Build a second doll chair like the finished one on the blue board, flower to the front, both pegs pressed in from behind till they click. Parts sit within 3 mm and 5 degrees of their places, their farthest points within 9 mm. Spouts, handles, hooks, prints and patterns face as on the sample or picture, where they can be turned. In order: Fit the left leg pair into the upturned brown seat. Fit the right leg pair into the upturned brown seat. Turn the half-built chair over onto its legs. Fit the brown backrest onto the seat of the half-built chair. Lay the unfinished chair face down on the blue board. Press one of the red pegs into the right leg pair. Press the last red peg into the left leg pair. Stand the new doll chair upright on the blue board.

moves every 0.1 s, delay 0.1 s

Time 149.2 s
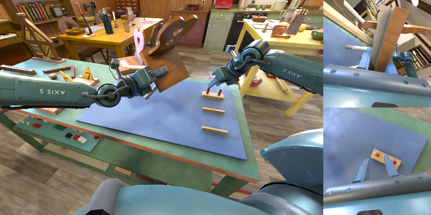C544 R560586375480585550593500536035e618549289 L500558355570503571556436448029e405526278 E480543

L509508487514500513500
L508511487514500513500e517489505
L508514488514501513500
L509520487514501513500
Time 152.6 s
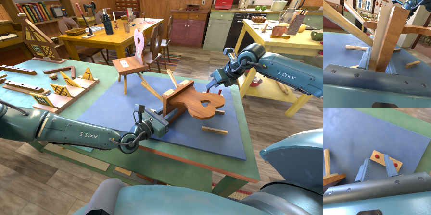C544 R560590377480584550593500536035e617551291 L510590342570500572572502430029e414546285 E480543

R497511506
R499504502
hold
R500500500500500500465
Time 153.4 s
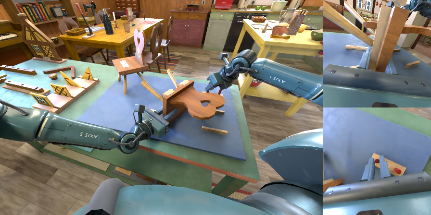C544 R559595380480584550593500536011e616553294 L510590342570500572572502430029e414546285 E480543

hold
hold
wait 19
R500491500
R499481500
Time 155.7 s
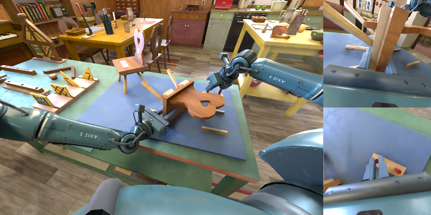C544 R558595380480584550593500536009e616553294 L510590342570500572572502430029e414546285 E480543

R492473497499498499500
R482470493498495499500
R472469488498493498500
R466471485498491498500
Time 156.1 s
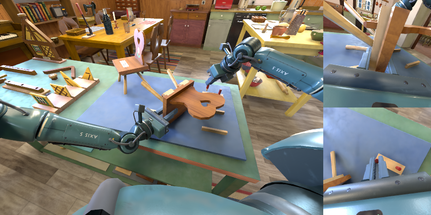C543 R555584378479585548592500539009e614552296 L510590342570500572572502430029e414546285 E480543

R463471485497490498500e482498522
R463471485496490498500
R464471485497490498500
R464471485497490499500
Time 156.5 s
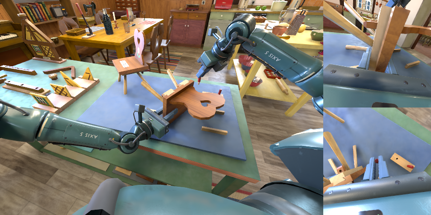C543 R539570371476588542585499552009e606552305 L510590342570500572572502430029e414546285 E480543

R464471485497490498500
R464472484497490498500
R467478484497491498500
R472486484497492499500
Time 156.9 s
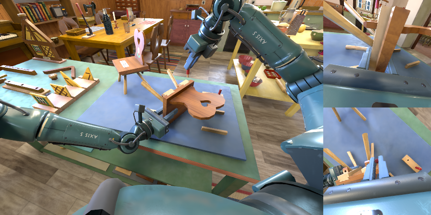C544 R523557364473590534577499564009e594549316 L510590342570500572572502430029e414546285 E480543

R486503488498495500500
R499519493
R505522496500500500500
R504517498
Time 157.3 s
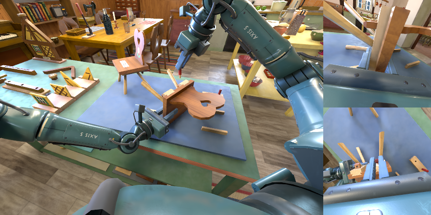C544 R516557359471591529571500570009e590549318 L510590342570500572572502430029e414546285 E480543

R502510499
hold
hold
hold
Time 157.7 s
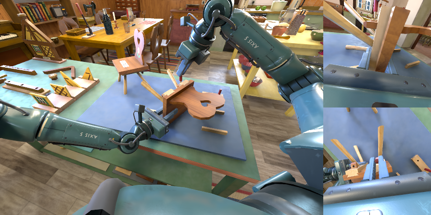C544 R517562358471591530571500570009e593551317 L510590342570500572572502430029e414546285 E480543

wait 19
R500501501
R500503501499500500500
R500504501
R500505500
R501505500
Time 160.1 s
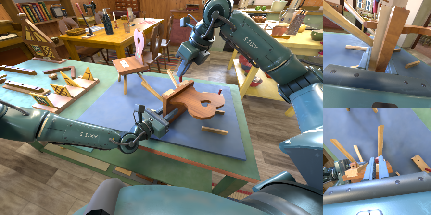C544 R517563358471591529571500570009e593551317 L510590342570500572572502430029e414546285 E480543

R501506500
R501506500
R501506500
R501507500
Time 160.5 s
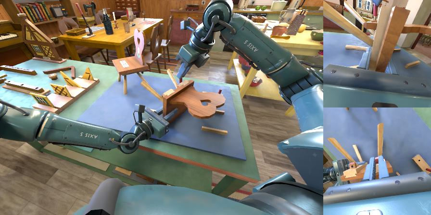C543 R517565358471591529571500570009e594552316 L510590342570500572572502430029e414546285 E480543

R501509500499500499500
R501510500
R501509500498500498500
R501510500
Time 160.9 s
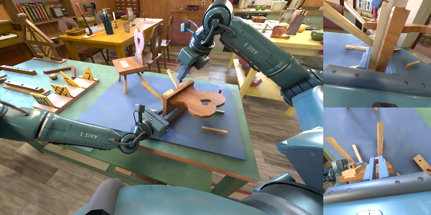C543 R518566358471591530571500570009e594552316 L510590342570500572572502430029e414546285 E480543

R501512500
R501514500498500498500
R501515500497500497500
R502517500
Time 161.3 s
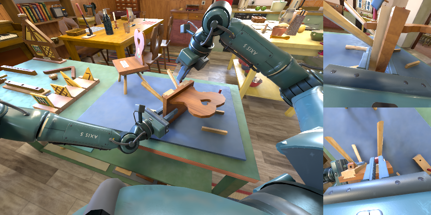C543 R518567358472591529571500570009e594553316 L510590342570500572572502430029e414546285 E480543

R502516499497500498500
R502517499
hold
hold
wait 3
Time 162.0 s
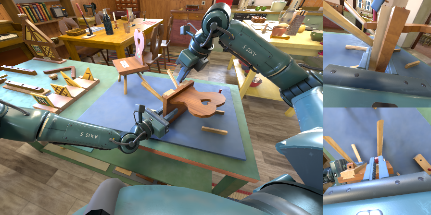C543 R518568358472591529572500570009e595553316 L510590342570500572572502430029e414546285 E480543

hold
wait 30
R501506500498500499500
R500499501500500500526
R500497501
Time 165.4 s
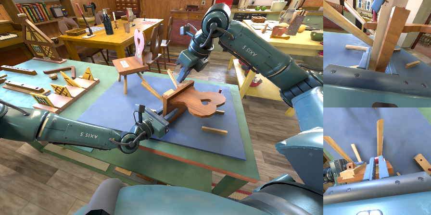C543 R518568357472592529571500570009e595553315 L510590342570500572572502430029e414546285 E480543

R500497501
hold
hold
hold
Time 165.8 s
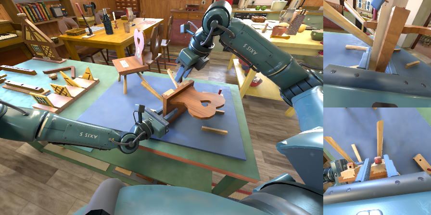C544 R518567357472591529572500570035e594553316 L510590342570500572572502430029e414546285 E480543

R500499501
R500491501
R503482501500501500500
R516479504501504501500
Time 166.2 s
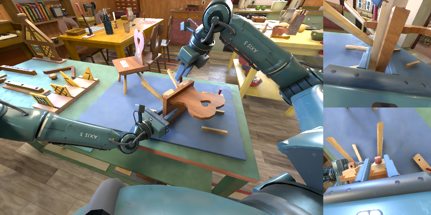C544 R518564357472591529572500570035e594552316 L510590342570500572572502430029e414546285 E480543

R531483507502508501500
R542492509503511502500
R547502510503513502500
R549510510503513502500
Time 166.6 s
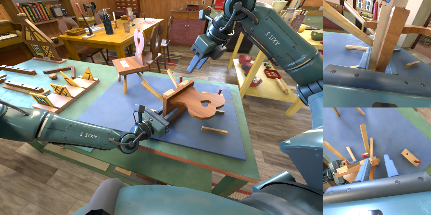C544 R532558360474590536580500560035e600549311 L510590342570500572571502430029e414546285 E480543

R548516510503512502500
R546521509503512501500
R545525509503512501500
R542528508503511502500
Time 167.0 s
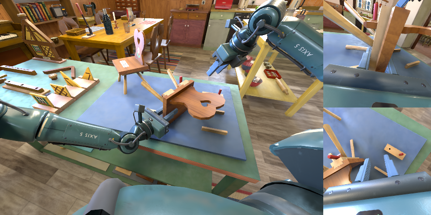C544 R553566364479587544590499544035e615548296 L510590342570500572571502430029e414546285 E480543

R541531508502511502500
R537532509502510501500
R532532510502509501500
R520528511
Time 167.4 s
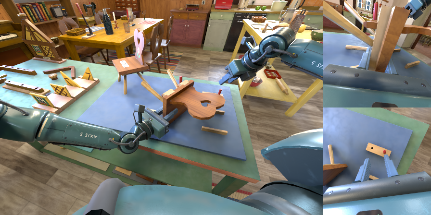C544 R570579368485585550596500529035e623543281 L510590342570500571571502430029e414546285 E480543

R506522510501502500500
R500513507
hold
hold
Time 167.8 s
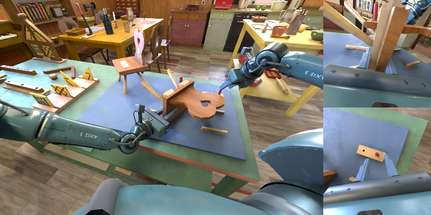C544 R574587371486584552597500526035e623542280 L510590342570500572571502430029e414546285 E480543

hold
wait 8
R498509506
R496517511
R496521512
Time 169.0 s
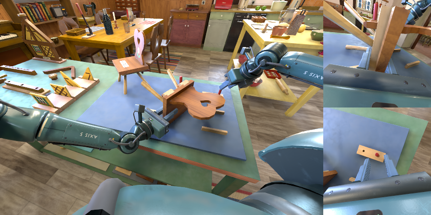C543 R573588372486584552597500526035e623543281 L510590342570500572571502430029e414546285 E480543

R497518510
R499511506
hold
R501501501
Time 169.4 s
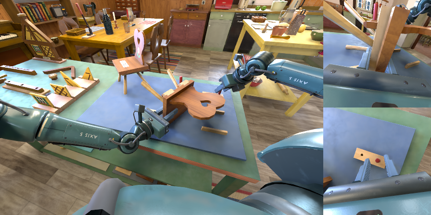C544 R572595376486584552597500526035e621547285 L510590342570500572571502430029e414546285 E480543

R501501501500500500465
hold
R500501500
hold
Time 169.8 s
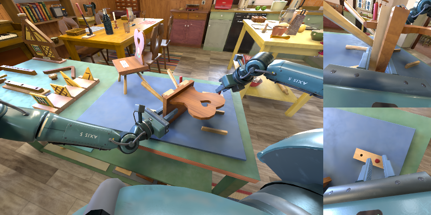C544 R572595376486584552597500526022e621547285 L510590342570500572571502430029e414546285 E480543

hold
hold
hold
hold
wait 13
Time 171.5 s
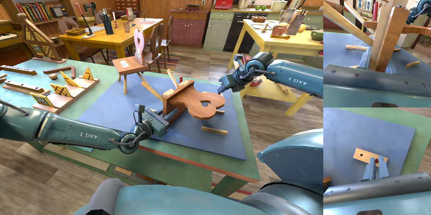C544 R572595376486584552597500526010e621547285 L510590342570500572572502430029e414546285 E480543

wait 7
R500489501
R498477500
R489467496499498500500
R479463492498496499500
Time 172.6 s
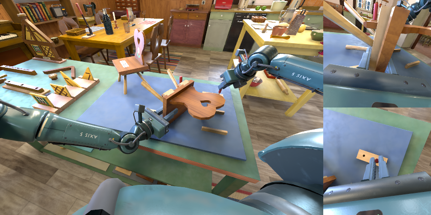C543 R571588376486584552597500526009e621546285 L510590342570500572572502430029e414546285 E480543

R471461488498494499500
R466461486498493499500e490502520
R464462486498492499500
R463462486498492499500
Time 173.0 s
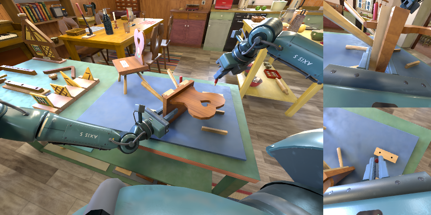C543 R558570370483586548594499535009e618547291 L510590342570500572572502430029e414546285 E480543

R462464484498492499500
R461466484498492499500
R458471483498492499500
R456476482498491499500
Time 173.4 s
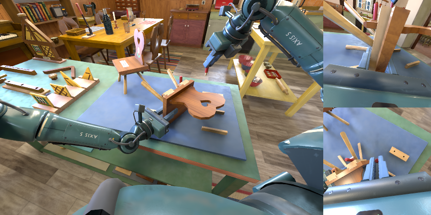C543 R541554363478587543589499546009e608547304 L510590342570500572572502430029e414546285 E480543

R453482480497490499500
R451489480497490499500e470485523 Le501501501
R450497479497490499500e472483518
R449503478497490499500e472485516
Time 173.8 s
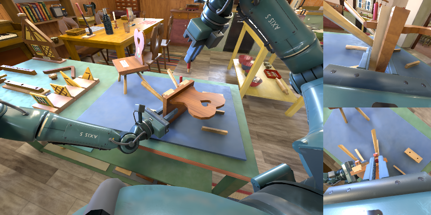C544 R520547354475589537581499559009e594543316 L510590342570500572572502430029e414546285 E480543

R452509479498490499500e473491514
R458512480498491500500
R476520484498494500500
R495527490
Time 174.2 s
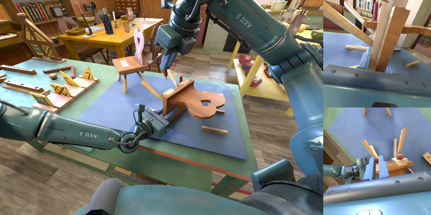C543 R500551344471591530572500569010e582539323 L510589342570500572572502430029e414546285 E480543

R504525495
R504519497
R502511499
R501504500
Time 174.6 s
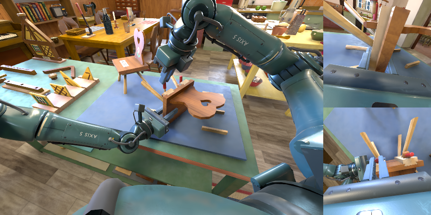C544 R501561342471591529572500570010e584543322 L510589342570500572572502430029e414546285 E480543

hold
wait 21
R500501501
R500504501499499499500
R500506501
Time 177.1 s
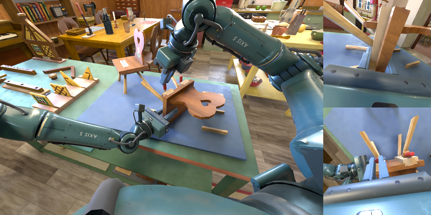C544 R501561342471591529572500570010e585544321 L510589342570500572572502430029e414546285 E480543

R501506500
R501505500
R501505500
R500506500
